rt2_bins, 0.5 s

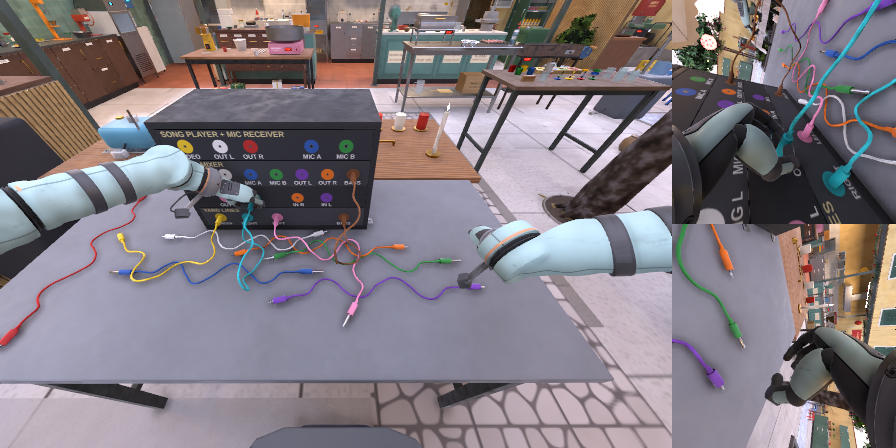R 478 -332 118, 7 -53 -85, 100 4 6, 14, tips 14 21 90, 14 58 91, 5 37 62. L 634 225 123, 44 -5 -90, 0 100 -5, 3, tips 15 -28 90, 16 -48 92, 6 -38 52. Base. Head 0 35. Camera 175 0 522, 70 0 -71, 0 -100 0

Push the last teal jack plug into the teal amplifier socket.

0 128 128 128 128 128 128 210 128 128 128 128 128 128 128 128 128 137 129 129 128 128 128 255 128 128 128 128 128 127 128 128 128 128 128 128 128 128
